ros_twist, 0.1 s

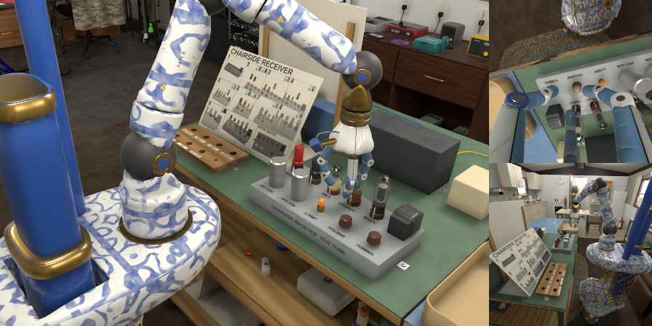R 371 -245 994, 0 -1 -100, 70 72 -1, 44, tips 0 -30 147, 26 15 146, -26 15 146. Base. Camera -355 -711 1528, 59 63 -51, 74 -67 3

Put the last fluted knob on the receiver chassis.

twist: {linear: {x: -0.044, y: 0.074, z: 0.093}, angular: {x: -0.05, y: -0.02, z: 0.64}}
gripper: {position: 0.044}
thumb: {thumb_x: 0.000, thumb_y: 0.000, thumb_z: 0.000}
index: {index_x: 0.000, index_y: 0.000, index_z: 0.000}
middle: {middle_x: 0.000, middle_y: 0.000, middle_z: 0.000}
cmd_vel: {linear: {x: 0.000, y: 0.000}, angular: {z: 0.00}}
